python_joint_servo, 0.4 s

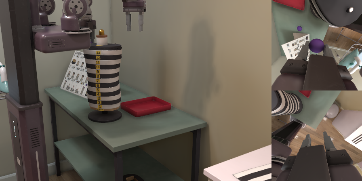R joints 23 -17 37 115 0 45 -61, 300 -290 1226, 0 0 -100, 61 -79 0, 45. L joints -10 6 28 134 -1 12 -79, 283 149 1119, 0 0 -100, -100 0 0, 51. Torso joints 905. Base. Camera -551 -1479 1366, 56 78 -28, 81 -59 -1
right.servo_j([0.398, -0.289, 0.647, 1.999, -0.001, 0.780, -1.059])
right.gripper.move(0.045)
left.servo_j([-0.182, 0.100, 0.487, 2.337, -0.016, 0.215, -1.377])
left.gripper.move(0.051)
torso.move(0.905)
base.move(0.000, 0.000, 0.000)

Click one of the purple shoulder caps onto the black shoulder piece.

right.servo_j([0.399, -0.291, 0.647, 2.000, 0.000, 0.780, -1.060])
left.servo_j([-0.529, -0.070, 0.302, 2.349, -0.001, 0.564, -0.954])
left.gripper.move(0.041)
